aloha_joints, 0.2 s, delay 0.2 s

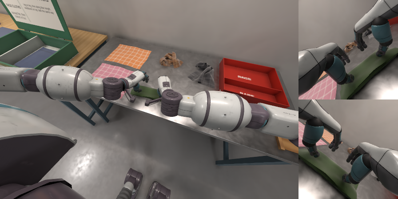R joints 95 27 -101 124 0 -76 90, 608 131 55, 38 16 -91, 85 33 41, 51, tips 21 22 153, 30 93 154, 6 93 155. L joints 68 75 -76 136 -6 -52 86, 593 252 53, 40 -6 -91, -90 13 -41, 50, tips 21 -23 153, 30 -93 155, 6 -93 154. Torso joints 442. Base. Head 24 57. Camera 198 28 583, 49 22 -84, 41 -91 0
[1.195, 1.314, -1.321, 2.367, -0.105, -0.913, 1.497, 0.42, 0.021, -0.023, 0.153, 0.030, -0.093, 0.155, 0.006, -0.093, 0.154, 1.666, 0.474, -1.771, 2.159, 0.006, -1.334, 1.579, 0.42, 0.021, 0.022, 0.153, 0.030, 0.093, 0.154, 0.006, 0.093, 0.155, 0.442, 0.000, 0.000, 0.000, 0.421, 1.001]

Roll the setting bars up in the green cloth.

[1.192, 1.312, -1.321, 2.364, -0.110, -0.911, 1.499, 0.42, 0.022, -0.023, 0.153, 0.030, -0.093, 0.155, 0.006, -0.094, 0.154, 1.660, 0.471, -1.772, 2.154, 0.000, -1.333, 1.580, 0.42, 0.021, 0.022, 0.153, 0.030, 0.093, 0.155, 0.006, 0.093, 0.155, 0.442, 0.000, 0.000, 0.000, 0.420, 1.001]
